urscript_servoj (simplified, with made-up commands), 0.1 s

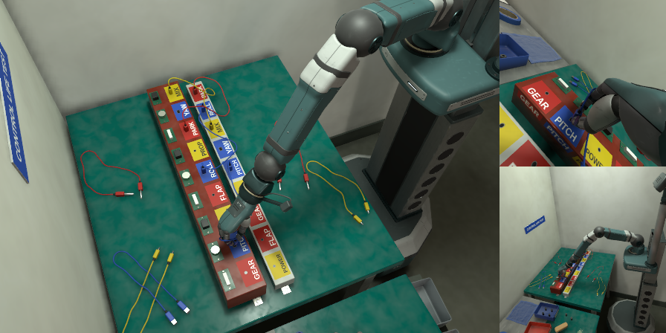R joints -18 67 77 -6 8, 717 237 104, 6 11 -99, 98 20 8, 1, tips 15 35 124, 16 58 125, 7 45 65. Torso joints 783. Base. Camera 879 729 1226, -21 -51 -83, -92 38 0
servoj([-0.3186, 1.1655, 1.3521, -0.1128, 0.1450])
rq_move(251)
set_thumb([0.015, 0.035, 0.124])
set_index([0.016, 0.058, 0.125])
set_middle([0.007, 0.045, 0.065])
set_torso([0.783])
set_base([0.000, 0.000, 0.0000])

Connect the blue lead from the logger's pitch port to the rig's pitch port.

servoj([-0.3227, 1.1721, 1.3374, -0.1040, 0.1476])
rq_move(255)
set_thumb([0.015, 0.041, 0.122])
set_index([0.017, 0.052, 0.124])
set_base([0.000, 0.000, -0.0001])
